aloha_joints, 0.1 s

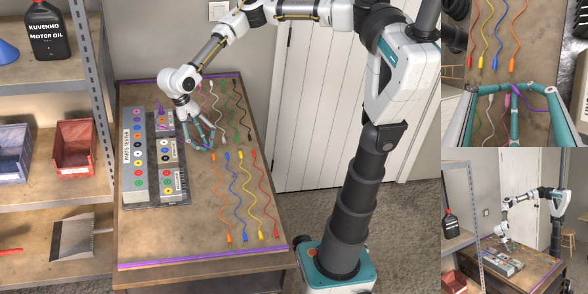R joints 76 39 -101 79 106 -79 61, 520 -225 26, -38 19 -91, 82 -39 -42, 12, tips 0 -15 198, 9 5 199, -10 5 199. Torso joints 541. Base. Camera 682 1005 1229, -12 -71 -70, -99 15 2
[1.333, 0.688, -1.766, 1.383, 1.853, -1.385, 1.069, 0.07, 0.000, -0.015, 0.198, 0.009, 0.005, 0.199, -0.010, 0.005, 0.199, 0.541, 0.000, 0.000, 0.000]

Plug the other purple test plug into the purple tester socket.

[1.335, 0.690, -1.765, 1.387, 1.853, -1.386, 1.072, 0.00, 0.000, -0.002, 0.194, -0.009, -0.005, 0.191, 0.008, -0.006, 0.191, 0.541, 0.000, 0.000, 0.000]
